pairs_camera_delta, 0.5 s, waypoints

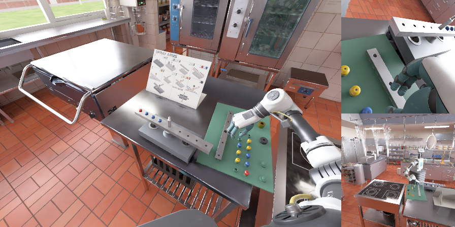R 317 103 671, 0 72 70, -100 6 -6, 25, tips 15 27 125, 23 67 125, 6 66 125, -10 40 66, -22 39 60. Base. Head -17 44. Camera 622, 0 -72 -69

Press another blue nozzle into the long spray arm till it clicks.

position x=+26 y=+25 z=+1 rotation rx=-0.2 ry=+0.1 rz=-0.1 grip=-1 thumb thumb_x=+0 thumb_y=+0 thumb_z=-1 index index_x=+0 index_y=+0 index_z=+0 middle middle_x=+0 middle_y=+0 middle_z=+0 ring ring_x=+0 ring_y=+0 ring_z=+0 little little_x=+0 little_y=+0 little_z=+0 | base forward=+0 left=+0 turn_left=+0.0 | head pan=+0.1 tilt=+0.0
